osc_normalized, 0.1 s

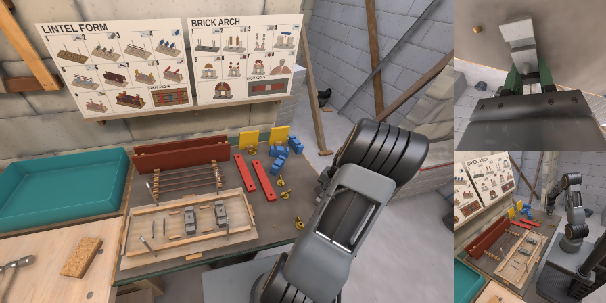R 353 -332 42, 0 -1 -100, 84 54 0, 30. Base. Head -12 44. Camera 20 149 677, 70 -15 -69, -21 -98 0

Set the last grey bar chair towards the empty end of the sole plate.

[0.001, 0.006, 0.068, 0.000, 0.000, 0.000, 1.00, 0.000, 0.000, 0.000, 0.000, 0.000]
